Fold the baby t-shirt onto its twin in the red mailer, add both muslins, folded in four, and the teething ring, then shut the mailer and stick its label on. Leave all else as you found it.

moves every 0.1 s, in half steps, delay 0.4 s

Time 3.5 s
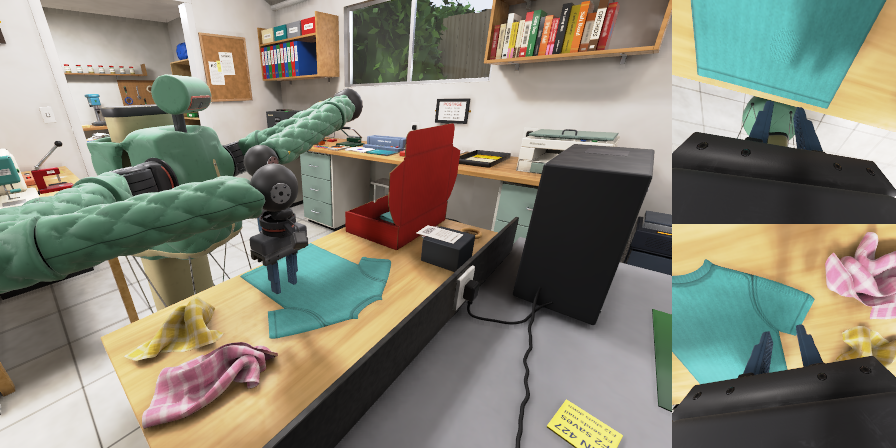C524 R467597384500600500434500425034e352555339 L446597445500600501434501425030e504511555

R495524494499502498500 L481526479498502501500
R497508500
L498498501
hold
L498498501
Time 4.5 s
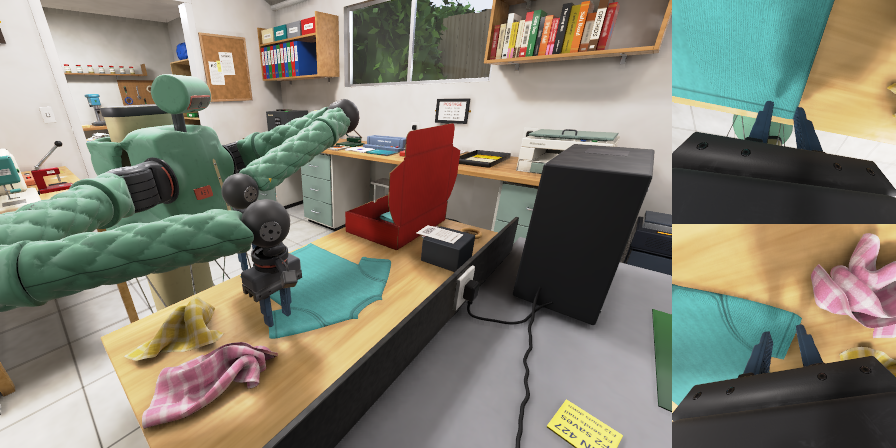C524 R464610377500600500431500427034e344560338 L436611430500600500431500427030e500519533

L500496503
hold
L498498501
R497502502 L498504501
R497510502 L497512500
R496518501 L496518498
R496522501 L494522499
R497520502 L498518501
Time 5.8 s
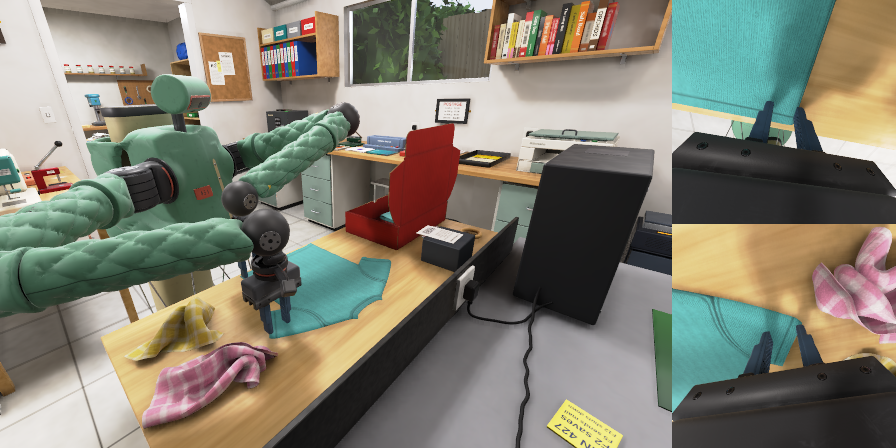C524 R464615377500600500431500427034e344561338 L435616430500600500431500427030e500522531

Le501516492
R498504501
hold
hold
R500504503500500500497 L498504501500500500497
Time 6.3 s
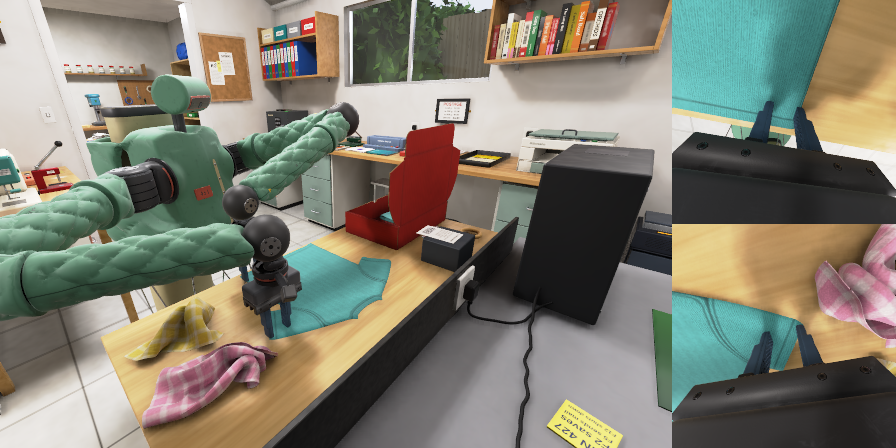C524 R464618377500600500431500427034e344562338 L435618430500600500431500427030e500522530

L498504501500500500496
L500504503500500500509
R498502501500500500497 L500504503498500501497
hold
R500504503500500500497 L500504503500500500497
L498504501500500500497
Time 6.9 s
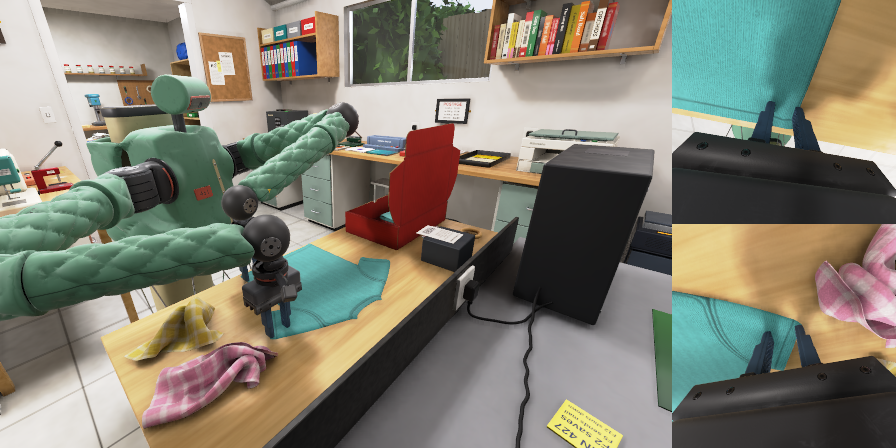C524 R464618377500600500431500427031e344562338 L435618430500600501432501427026e499522530

R498502501500500500497
hold
R500504503500500500497 L498504504498502501497
hold
R500502503500500500497 L497504502500500500497
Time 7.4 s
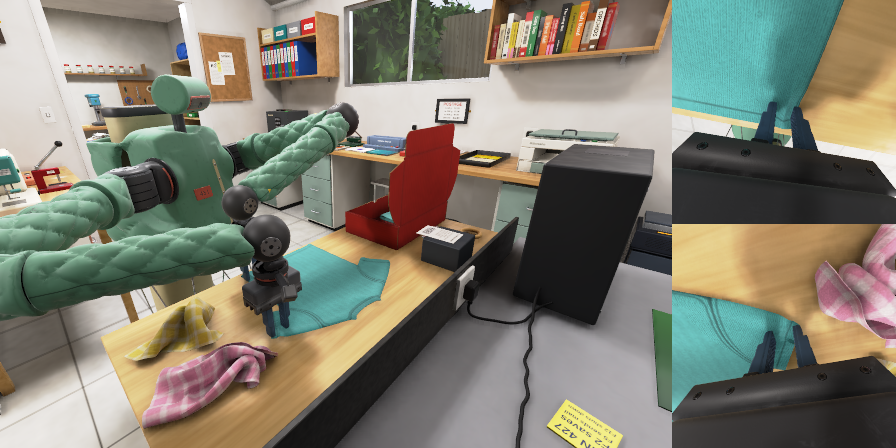C524 R464618377500600500431500427023e344562338 L436618430500600501432501427020e499522530

hold
R498504501500500500497 L498504501500500500497
hold
R500502503500500500497 L500504503498500501497
hold
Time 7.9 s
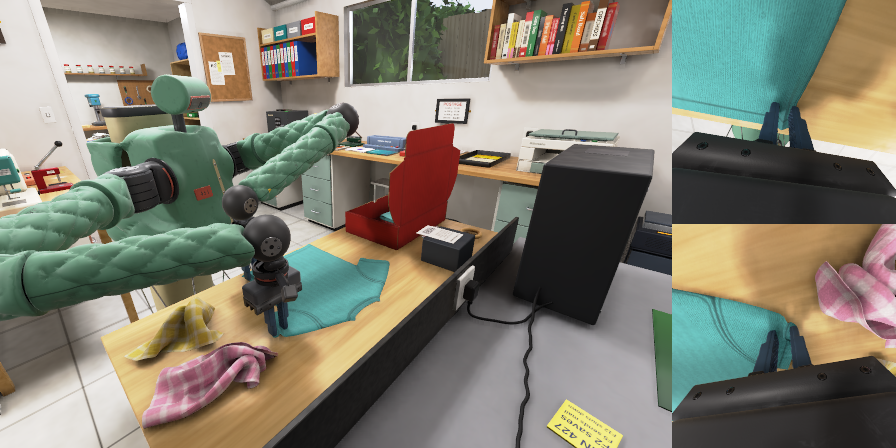C524 R464618377500600500432500427017e344562338 L435618430500600501431501427015e499522530

R500504503500500500497 L498504501500500500497
hold
R498502501500500500497
L498504504
hold
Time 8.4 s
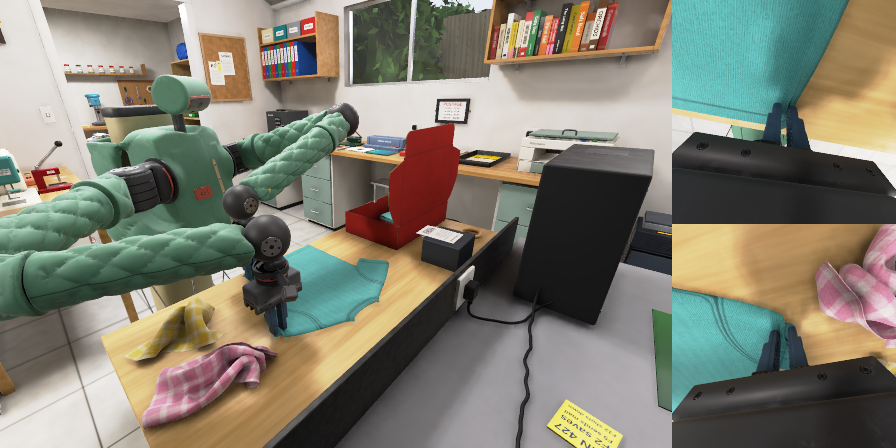C524 R464618377500600500432500427009e344562338 L436618430500600500431500427005e500522531

L498504504498500501496
L498504504500500500497
R498504501500502500496 L498504501500500500500
R498504501500502500497
hold
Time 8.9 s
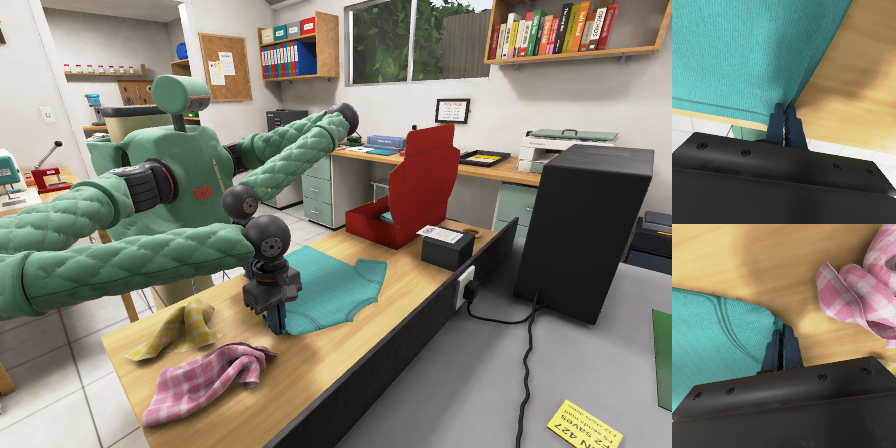C524 R464618377500600500432500427004e344562338 L435618430500600500431501427003e499522530

L498504504500500500509
hold
R500502503500500500509
hold
R498504501500500500509
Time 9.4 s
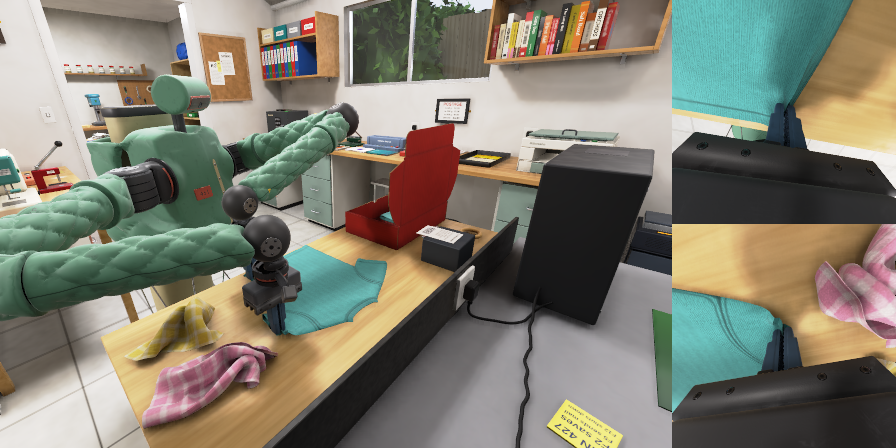C524 R464618377500600500431500428003e344562338 L435618430500600500431501427004e499522530

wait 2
R500502503498500501505 L500502503498500501505
R501494504497500502500 L500500503498500504500
R502482506494500505500e521488501 L500496503496500505500
R506468511492500506500 L501490504492500506500
R509454516490500510500 L500484507489500509500
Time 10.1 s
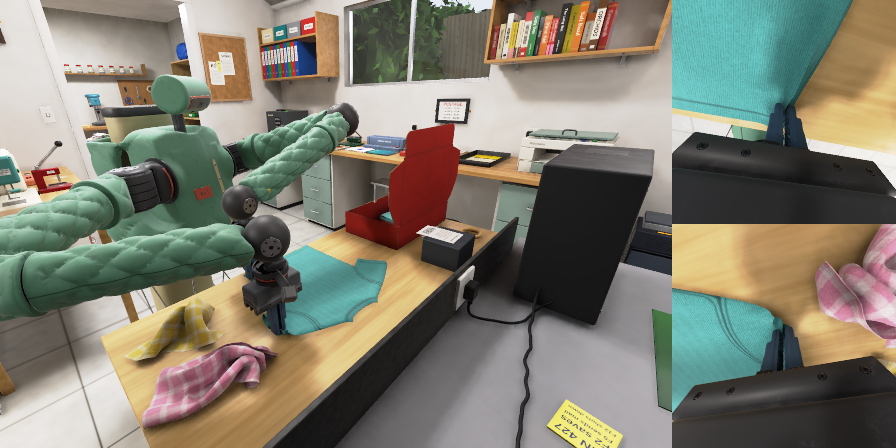C524 R464618377500600500431500427005e344563338 L435618430501600500431501427004e499522530

R512454519489500511500 L502482509489500511500
R516458521489500511500 L503484508489500511500
R518462524489500511500 L503486508489500511500
R521464524487500510500 L503486508489500511500
R523466527487500510500 L504486509489500511500
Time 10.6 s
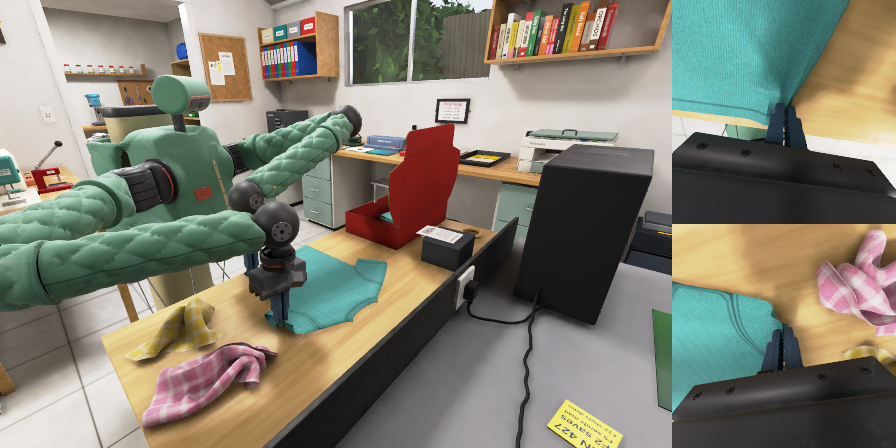C524 R466611379494600494431492428004e349559338 L436616430495600494432492427004e502524535

R523470530489500511500 L506488511487500510500
R524474532489500511500e566470517 L506488511487500510500
R527478532490500510500e564452521 L507488510490500510500
R528480534489500509500e565444526 L506490511490500510500
R528482534489500509500e569446531 L506492511489500511500
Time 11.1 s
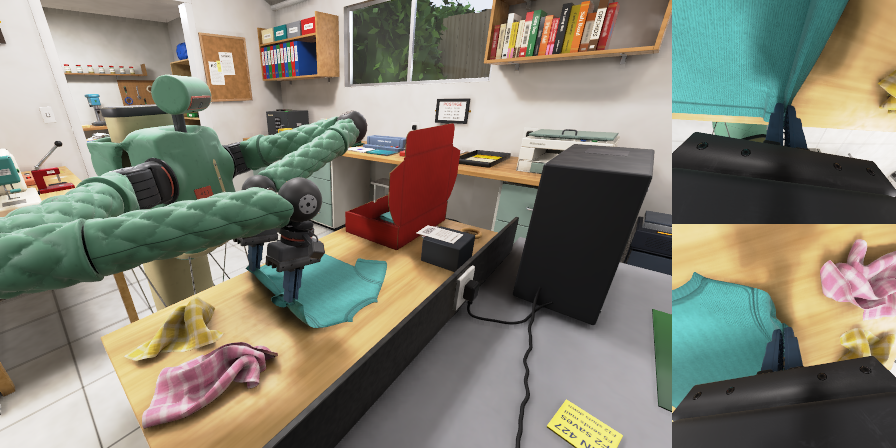C524 R471603385485597484433478429004e364554340 L437613432485598484433478429004e508529545

R528486534490500510500e568448533 L507492510487500510500
R530490535490500510505e572448538 L507494510489500509500
R530496535487500510500e572448541 L506496511490500510500
R530500535489498509500e572448545 L506494511489500511500
R530504535490500510500e572454548 L506496511489500511500
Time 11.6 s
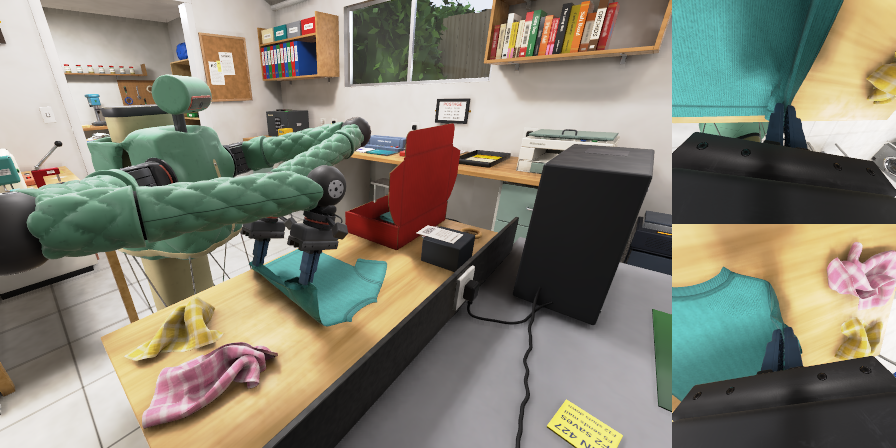C524 R479598393476594475436465432004e379542346 L439611434476594475436465432004e512535555

R528504537490500510500e574452554 L507498510487500510500
R527508532487500510500e571454557 L507500510489500509500
R526514531487500510500e572462558 L506502511489500511500
R525520529489500511500e571482554 L504502509489500511500
R525522529489500511500 L506502508489500511500
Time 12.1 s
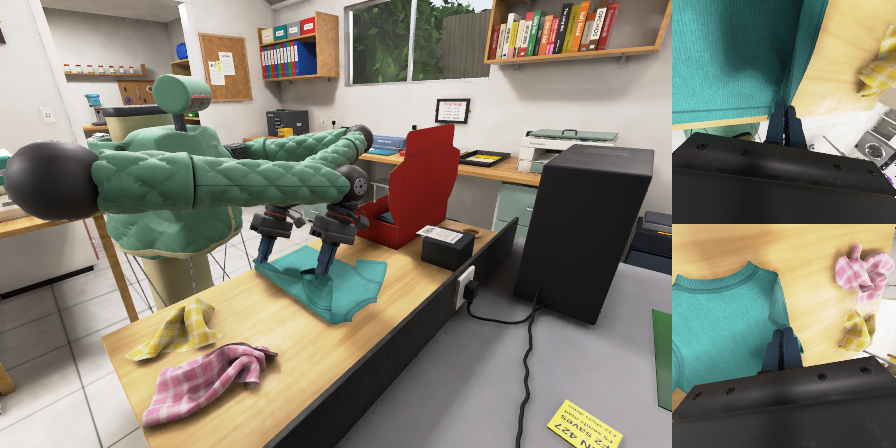C524 R487599402467588466440453436004e396527357 L441610436467588466440453436004e516543565

R521526527489500509500 L503504508487500510500
R518530524489500509500 L503508508489500511500
R516532521489500511500 L503508508489500511500
R513532517487498513500 L503508508489500511500e506550531
R508528514489498509500 L501504504489500509500
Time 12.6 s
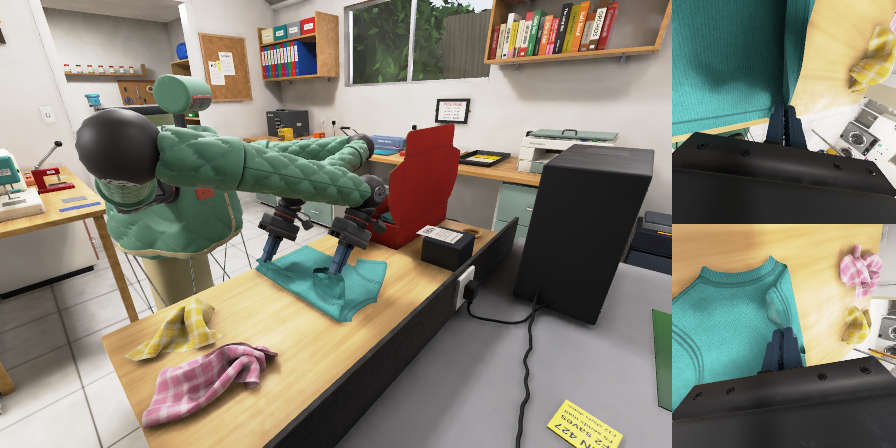C524 R494604409459580457445440442004e412518370 L444611438459581457445441441004e518553574

R506522511492500506500 L500502503490500507500
L498500501
hold
hold
R498498501
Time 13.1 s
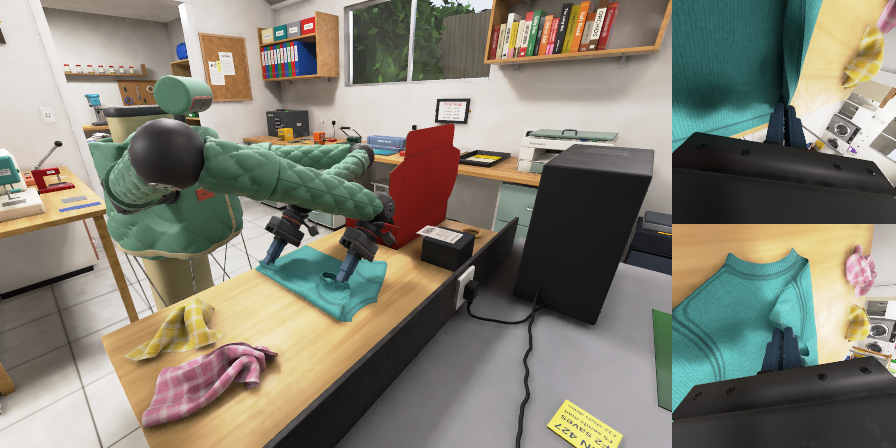C524 R498613413452572449451430448004e424522378 L444614439452572450450431448004e519563582

hold
hold
hold
hold
R500496503503500498522 L500496503505500496522
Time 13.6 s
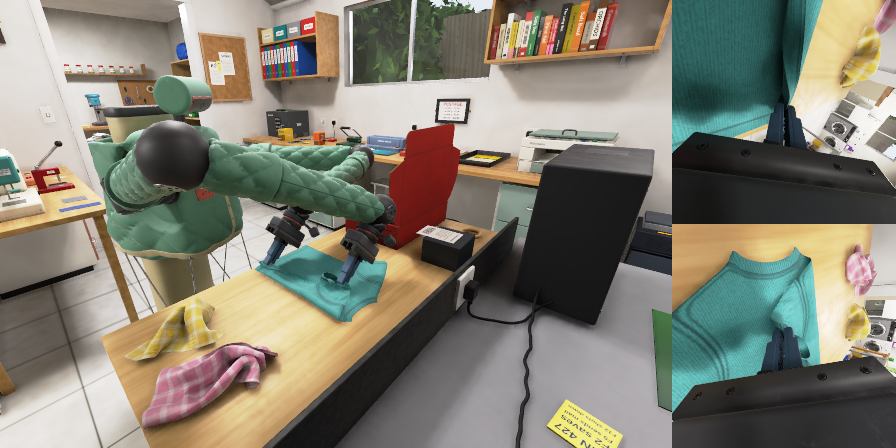C524 R498614413452571449451430448003e426523379 L444614439451571449451429449004e519565583

R501496504508500491500 L501496504508500491500
R501496504515500486500 L502496506515500486500
R502496506518500484500 L502496506518500484500
R502498506519500483500e478512474 L502498506521500481500
R503498508520500480500 L505498506520500480500
R505496506520500480500 L506496508520500480500
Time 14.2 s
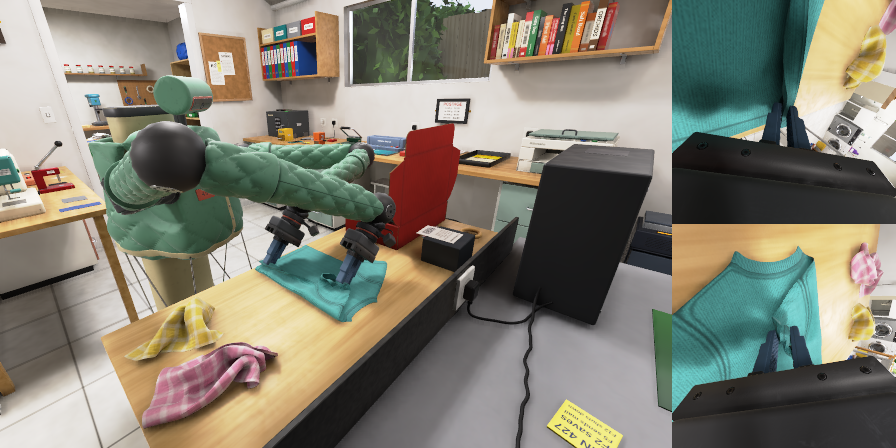C524 R498614414454575452449434446026e425523378 L445614440454575452449433446021e519562582

R503498508519500483500 L504496509519500483500
R502498506516500485500 L503496508516500485500
R502498506511500489500 L502496506511500489500
L501498504507500492500
R500496503502500499500
